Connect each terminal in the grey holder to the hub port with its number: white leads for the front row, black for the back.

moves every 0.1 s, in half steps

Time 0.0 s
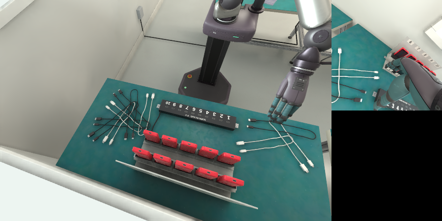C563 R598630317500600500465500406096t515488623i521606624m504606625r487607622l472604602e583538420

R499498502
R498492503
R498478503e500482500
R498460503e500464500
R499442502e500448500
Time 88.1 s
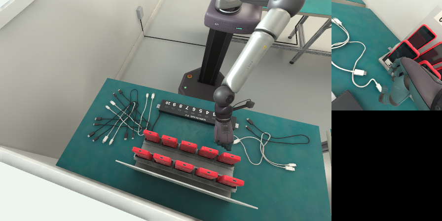C563 R556676299507600500505500400019t517523607i517571608m507543574r490540566l478539559e592575385

R498504506495526506500
R497510510492538507500t500504500
R496516512493544510500t499500499i500498499
R495522514493546510500t500503498i501495497m500500498r500500498l500500499
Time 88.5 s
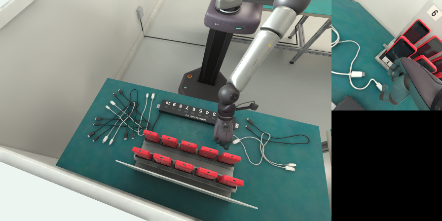C563 R555678300503600496487496401012t517527606i518566607m507543574r490540566l478539559e596575386

R496526512493546510500t500499499i500498499m499500500r499500500l501500500
R496534512494544511500t500503499i500496499m500500499r500500499l501500499
R497538510494540511500t500500501i499503502m500500501r500500501l500500501
R498542509497528508500t500500501r500500501
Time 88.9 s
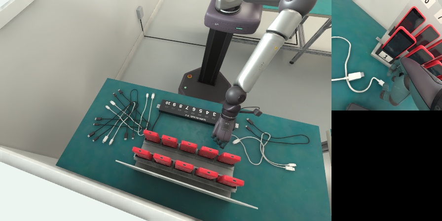C563 R554683301497600493465493407009t517529606i518564607m506543573r490540565l479539559e603577387

R498540506
R499530504
R498516503
hold
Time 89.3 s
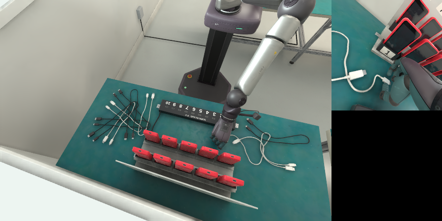C563 R554687302495600493461492408011t517528606i517566608m506543574r490540566l478539560e604581387

hold
hold
R502508504498496499500i500499499
R504516505498492499500t500503499i500497498m500500499r500500499l501500498
R504516505t500504500i500495500m500500501r500500501l501500500
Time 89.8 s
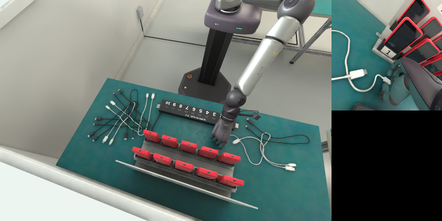C563 R555689302496600493462491408010t517529606i518565607m506543574r490540566l479539559e604582387

Ri500496501r500500501
R500506503t500503501i500496501r500500501
Ri501495500
Rt501502501i501495500
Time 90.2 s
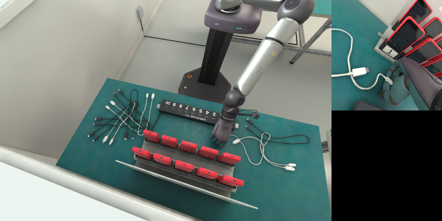C563 R555689302496600492464491407004t517532605i518560608m506543574r490540566l479539560e605584387

Rt501503501i501495500
Rt501499501i500499500
Rt501502499i500498498m500500499r500500499l500500499
Rt501503499i500497498m500500497r500500497l500500497
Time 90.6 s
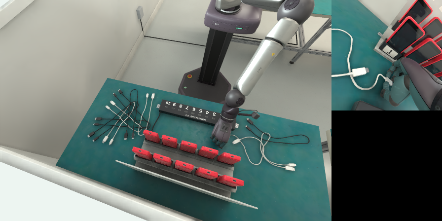C563 R555689302496600492464491407002t517533605i519557608m506543574r490540566l479539559e605584387

hold
Ri501496499m500500497r500500497l501500497
Rm500500497r500500497l501500498
Rm500500497r500500497l500500498
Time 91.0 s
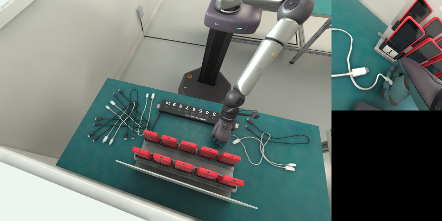C563 R555689302496600492464491407001t518534605i519557608m507543570r490540562l479540556e605584387

R499504502m500500497r500500497l500500498
hold
Rm500500497r500501498l500501498
R499502502
R499492502
R499480502m500501498r500501499l500501499
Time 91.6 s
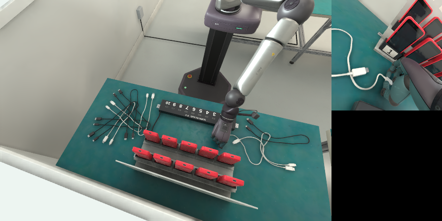C563 R555689302496600492465491407001t518534605i519557608m507543566r490541559l478541553e605584387

R499470502
R498462503499500502500
R499460504t499502499r499501499e501472506
R499458504e500468507
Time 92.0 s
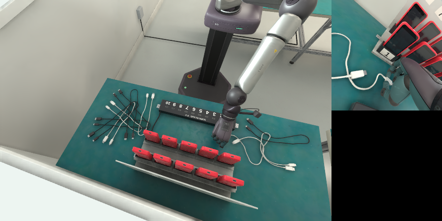C563 R555685302495600492465491407001t518534606i519557608m507544564r490541558l478541552e605580388

R499468502e499478504
hold
hold
hold
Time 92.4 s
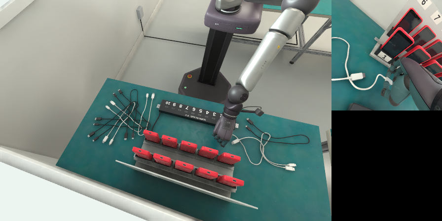C563 R555681302495600492465491407001t517534606i519557608m507544564r490542557l478541552e605577388

R499498504
R499498504
hold
R499494504500500497500i501495497
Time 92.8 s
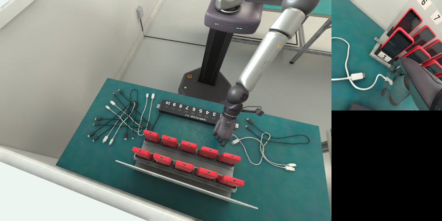C563 R555681302495600492465491407001t517534606i519557608m507544564r490542557l478541552e605577388

R500478510496504489500t501503499i501494497r500501499l500500499
R498462516493510480500t501505498i501493497m500501499
R499454519488516469500
R497454518483520463500
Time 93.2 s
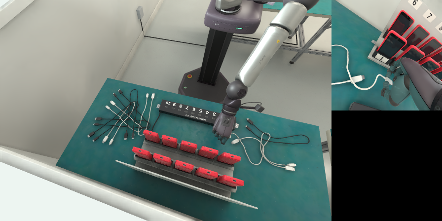C563 R555676304505599488459491409002t517534606i519557608m507545563r490543557l478541551e605573389

R495460516479522457500e491476506
R495464514478524456500e492484504
R494464511476524458500
R494464511474524458500
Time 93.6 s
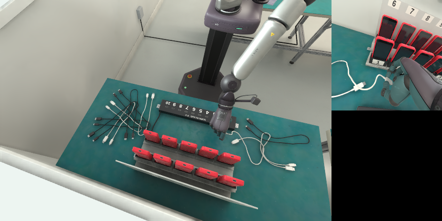C563 R556671305524594475446492416002t517534606i519557608m507545563r490543556l478541551e603569390

R496464509472524460500
R497464510471524461500
R498464509471526461500
R497466508470526463500e506500502
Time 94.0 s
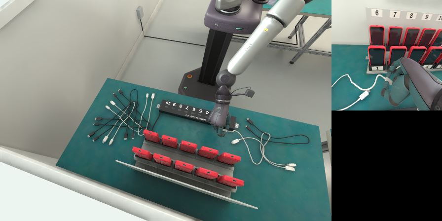C563 R556665305538582458434492425002t517534606i519557608m507545563r490543556l478541551e603567391

R498466506469526465500
R498466506468528466500
R499464504467528468500
R499464502465530470500
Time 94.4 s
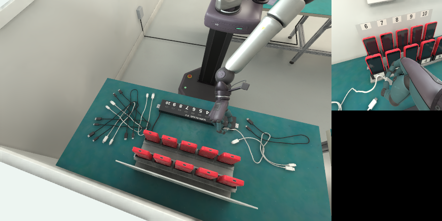C563 R556659305544567440423493437002t517534606i519557608m507545563r490543556l478541551e604567391

R500464500463530473500
R501464498463532476500e537522507
R501464496462534477500e543524509
R502462494464536478500e546526512
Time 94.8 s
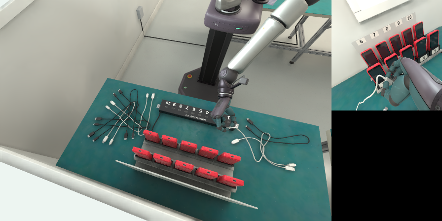C563 R556653303539548422413493452002t517534606i519557608m507545563r490543556l478541551e609569392

R502462491464538481500e551528515
R503462490465538484500e554530518
R503460485465540487500e559536521
R503460482467542488500e562540523
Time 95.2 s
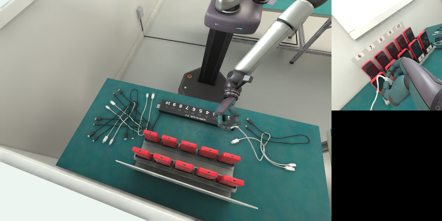C563 R556647301526530408404494471002t517534606i519557608m507545563r490543556l478541551e616573395

R503460475470546490500
R505462474472548491500
R505462469475550494500
R506466465478550496500
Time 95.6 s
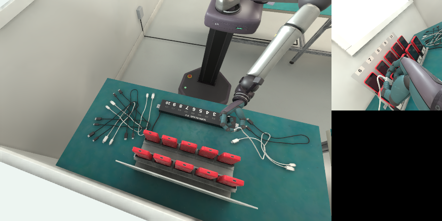C563 R556640296503515401400495496002t517534606i519557608m507545563r490543556l478541551e625580398

R504470461482552497500
R504478458485552497500
R499484457488554499500
R497492453491554498500
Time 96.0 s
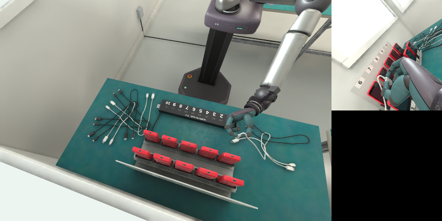C563 R556636289477506403403496523002t517534606i519557608m507545563r490543556l478541551e623582396

R491510441496546499500
R488528429497536498500
R484546431498522499500
R484550444
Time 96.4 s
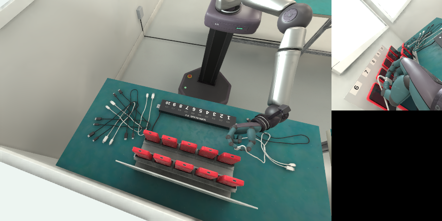C563 R554641278459505409409497541002t517534606i519557608m507545563r490543556l478541551e610592388

R489540467
R493522485
hold
hold
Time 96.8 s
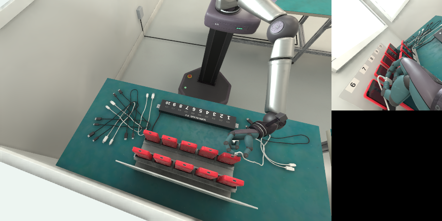C563 R553645275458505409409497541002t517534606i519557608m507545563r490543556l478541551e604600385

hold
hold
hold
hold
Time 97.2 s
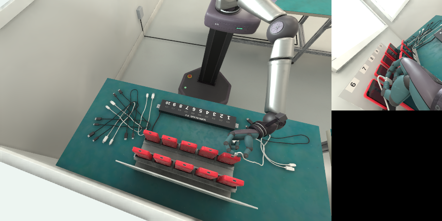C563 R553645275459505409409497541002t517534606i519557608m507545563r490543556l478541551e604600385

R502506501499504492500
R503516500499508484500
R502516501499508484500
hold
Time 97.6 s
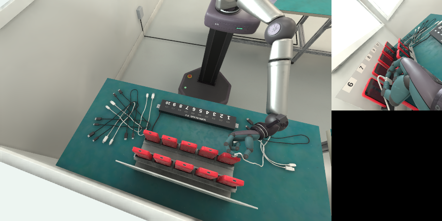C563 R553647275456507410410503544002t517534606i519557608m507545563r490543556l478541551e602602385

hold
hold
hold
hold
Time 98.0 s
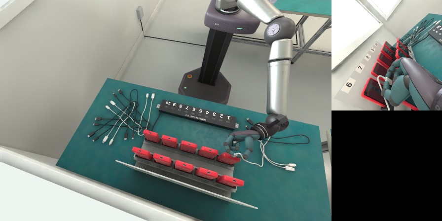C563 R553648275456507411411503545002t517534606i519557608m507545563r490543556l478541551e602602385

hold
hold
R499500502t501509496i501490495
R499502502501500498500t502514493i502486491
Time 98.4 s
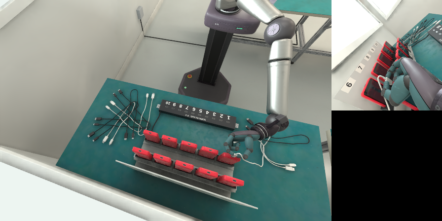C563 R553648275456507411411503545001t517534606i518556608m507545563r490543556l478541551e602602385

R499504502i503486491
R499504502
R498504503
R498506503
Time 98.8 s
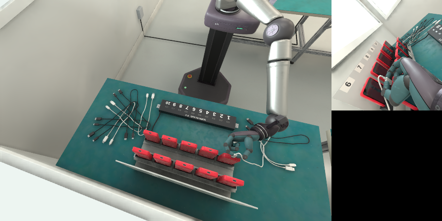C563 R553648275456508411411504545001t517535606i519556608m507545563r490543556l478541551e601602384

hold
R498506503
hold
hold
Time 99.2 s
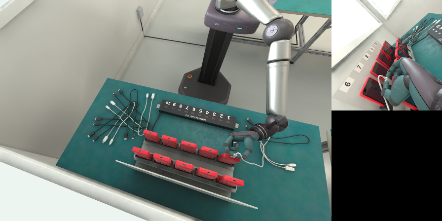C563 R553649275456508411411504545001t518535606i519556608m507545563r490543556l478541551e601603384

hold
hold
hold
R499502502507500498500t502516491i503484490
R499502502512500497500t502517491
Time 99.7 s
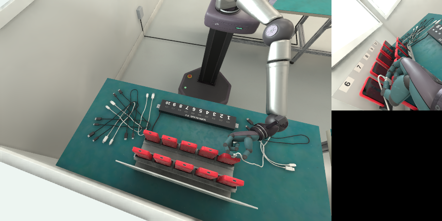C563 R553649275456509411411504545001t518535605i519556608m507545563r490543556l478541551e601603384

R500502500516500495500
R499502502518500496500
R499502502517500500500
R499502502514500505500
